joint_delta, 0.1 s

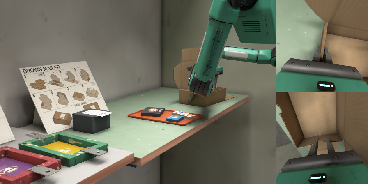R joints 31 32 -40 90 41 -95 -69, 593 -267 83, 3 0 -100, 97 22 3, 30. L joints 19 2 -54 89 -11 -85 66, 542 -39 41, 49 10 -86, 21 -98 0, 14. Torso joints 797. Base. Camera -835 1398 418, 78 -60 -17, -61 -79 0

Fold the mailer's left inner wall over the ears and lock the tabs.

R499494495476505500492500 L500500503493507506499486 T498 B500500500
